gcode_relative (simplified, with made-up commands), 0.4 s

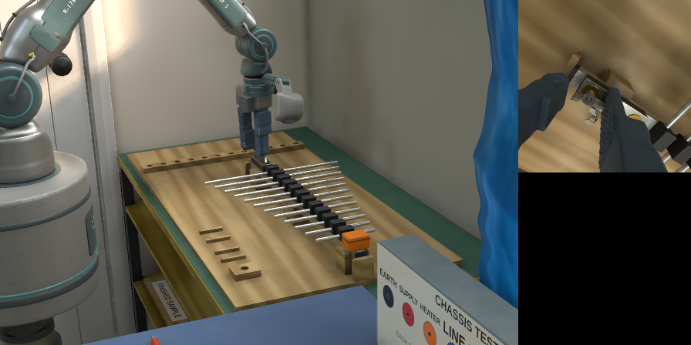R 567 107 96, 0 -1 -100, 43 -90 1, 37. Base. Camera 177 -1748 707, 19 92 -33, 97 -22 -5

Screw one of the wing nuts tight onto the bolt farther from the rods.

G91 G1 X7.2 Y5.5 Z-0.2 A0.3 B0.1 C33.4 S36.9
